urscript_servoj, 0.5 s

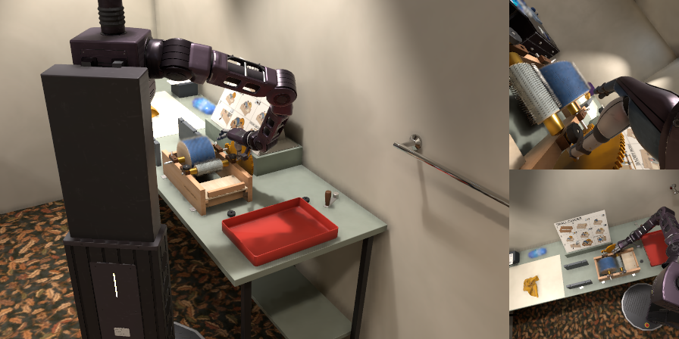R joints 49 68 -110 85 48 43 -1, 411 -255 158, 50 35 -79, 41 71 57, 81, tips 13 -13 102, 20 89 104, 5 90 106, -9 34 56, -18 33 50. Torso joints 865. Base. Camera -1276 -477 963, 88 7 -47, 8 -100 1
servoj([0.8497, 1.1816, -1.9226, 1.4920, 0.8366, 0.7462, -0.0213])
rq_move(0)
set_thumb([0.013, -0.013, 0.102])
set_index([0.020, 0.089, 0.104])
set_middle([0.005, 0.090, 0.106])
set_ring([-0.009, 0.034, 0.056])
set_little([-0.018, 0.033, 0.050])
set_torso([0.865])
set_base([0.000, 0.000, 0.0000])

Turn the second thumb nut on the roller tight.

servoj([0.8186, 1.1697, -1.8831, 1.5612, 0.8938, 0.6829, -0.1069])
set_thumb([0.013, -0.011, 0.104])
set_little([-0.018, 0.032, 0.050])
set_base([0.000, 0.000, 0.0007])
